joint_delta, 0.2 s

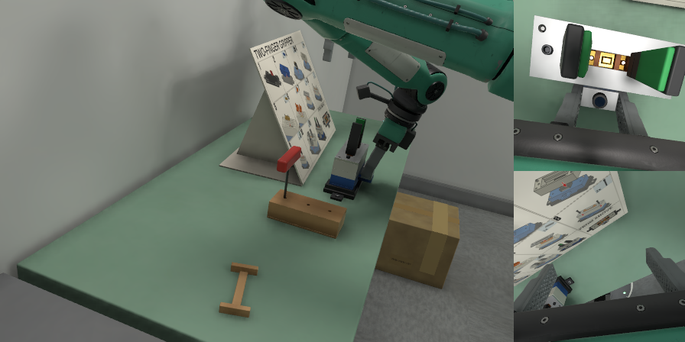R joints 95 27 -83 82 -86 100 -124, 659 -126 1029, -1 0 -100, 0 -100 0, 110. L joints 102 20 -118 130 71 -75 133, 419 69 849, 26 10 -96, 35 -94 0, 39. Torso joints 579. Camera 27 927 1217, 58 -71 -41, -74 -67 12

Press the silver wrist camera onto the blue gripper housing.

L499499500499500500500461
